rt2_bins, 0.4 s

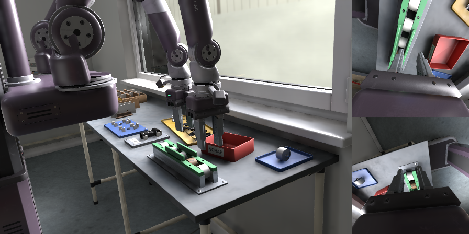R 326 -251 157, -1 0 -100, -100 10 1, 37. L 375 -36 142, 0 1 -100, 99 17 0, 36. Base. Camera -75 -867 434, 44 86 -27, 87 -47 -10

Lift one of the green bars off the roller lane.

0 128 129 124 127 128 144 156 123 123 104 127 129 101 157 128 128 128
